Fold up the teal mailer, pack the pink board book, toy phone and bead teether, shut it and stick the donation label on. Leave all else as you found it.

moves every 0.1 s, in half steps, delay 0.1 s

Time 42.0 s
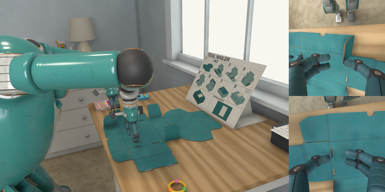C521 R480619457498600508473492596032t500476630i512525632m488525632e493532387 L461611499506598479473522594030t500524630i512477630m488477630e416560575

R467502415508498504500m500498499 L556510508529500508500e564478449
R474524422 L560520497523500508500
R481544434501500502500 L562532486516500505500
R490552460 L563544478
R495550484 L558550471504500499500
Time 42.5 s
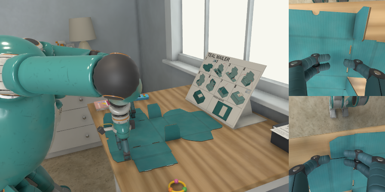C521 R473623438496599513473486595030t500476630i512523631m488523631e485530365 L475615500500600498473502596029t500523630i512477630m488477630e431557562

R497534500 L539550478
R496518508 L519548488
R494510519 L505548496
R492508526 L502548499
R494508519 L501530502
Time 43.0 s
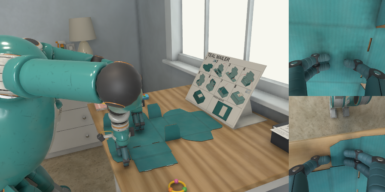C521 R472630438497599513473487595029t500477628i512523631m488523631e486534366 L484629495500600500473500596029t500523630i512478630m488477630e436563552

R497508512t500501502 L500520503
R497508510 Lt500500501i500499502m500499502
Rt500503503
Rt500504503 Lt500500502
R498504507 Li500498503
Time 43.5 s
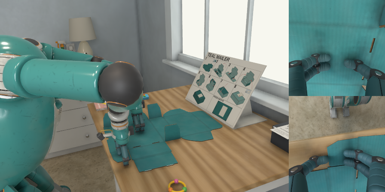C521 R471629439497599512473488595032t500474629i512523631m488523631e487535368 L484629495501600500473500596028t500524628i512478629m488478629e436563552

R498500504t500505503 Lm500498503
R499492506507500502500t500505502 Lt500499503i500498504
R499484508511500504500t500505501
R497476510511500504500t500506499 Li500497504m500497503
R497474512510500503500t500507497 Lt500500503m500497503
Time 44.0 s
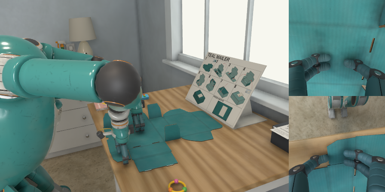C521 R471627439496599515473484595032t500474633i512523631m488523631e485534366 L484629495501600500473500596028t500524629i512478630m488478630e436564552

R497482512507500502500t500507496
R500492510t500508495 Li500496504m500497503
Rt500508495
Rt500508495
R500498510t500508495 Li500495504m500496503
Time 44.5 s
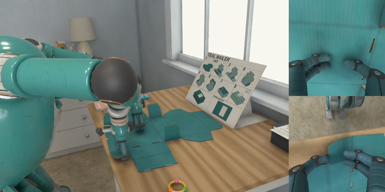C521 R471624439494598519474480594031t500475631i512523631m488523631e484532363 L484629495501600500473500596027t500523629i512479630m488478630e436563552

R500494513506500501500
R497480520510500503500t500508496
R495470526515498504500 Li500494504
R496470525515500504500t500501500 Lm500496503
R500476513515500504500t500495503 Lm500496503
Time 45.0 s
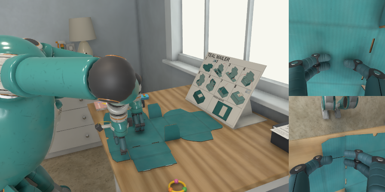C521 R470620443493597525474474593024t500482627i512523631m488523631e483530362 L484629495501600500473500596027t500523629i512478630m488478630e436563552

R507490482 Li500494504
R513510458501500502500t500496502e476486468 Lt500502502
R513530458497500500500
R511544472494500499500 Li500493504m500495503
R506552488493500500500
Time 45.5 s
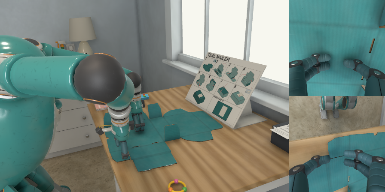C521 R471621437492595530474469591029t500477630i512523631m488523631e479528355 L484629495501600500473500596028t500523629i512478630m488478630e436563552

R500544507494500499500 Li500493505
R493520528499500498500
R493494540504500499500 Lt500502503i500492505
R491476544510500503500
R490466543514500505500 Lt500503503
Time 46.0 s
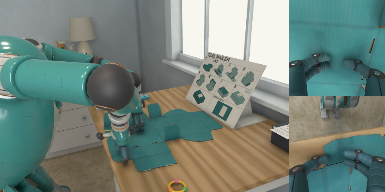C521 R470626442492595529474470592029t500477630i512523631m488523631e482534360 L484629495501600500473500596028t500523629i512478630m488478630e436563552

R491462542514500505500
R489466546510500503500 Li500491505
R488476554506500501500
R488490557e527506552 Lm500494504
R488504557498500501500
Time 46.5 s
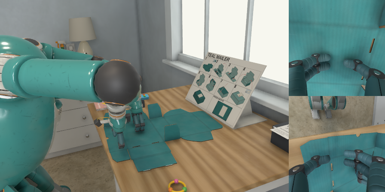C521 R466618455490592537475461589029t500477630i512523631m488523631e485533365 L484629495501600500473500596028t500523630i512478630m488478630e436563552

R488518554497500500500
R489532548496500498500 Lt500504503i500490505
R493542538
R497540520 Lt500504502
R501530504
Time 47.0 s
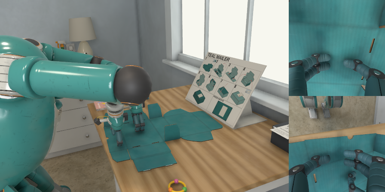C521 R463625467490593535474464590029t500477630i512523631m488523631e491540381 L484629495501600500473500596028t500523629i512478630m488478630e436564552

hold
Li500489505
Rt500498501
R500508500501500502500 Lt500504503m500493504
hold
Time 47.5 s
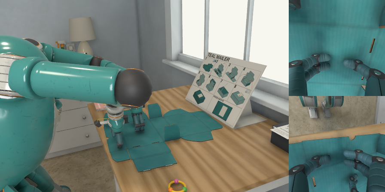C521 R463626467491594534474465590028t500478628i512523631m488523631e491542382 L484629495501600500473501596028t500523629i512478630m488478630e436564553

Rt500498502 Lt500505503
R502500496501500502500t500497502 Li500488506
R504478485496500501500
R507462472489500498500
R506460465484500495500t500501500
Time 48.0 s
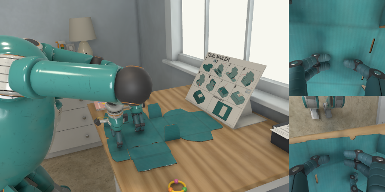C521 R463623465491595531474468591031t500475630i512523631m488523631e491541382 L484629495501600500473501596028t500523629i512478630m488478630e436564553

R504474459477500492500 Li500487506
R503490458473502490500t500501499 Lm500492504
R502504456472502486500
R504514455472500483500e506492531
R503518460478500484500e506498528 Lt500505503
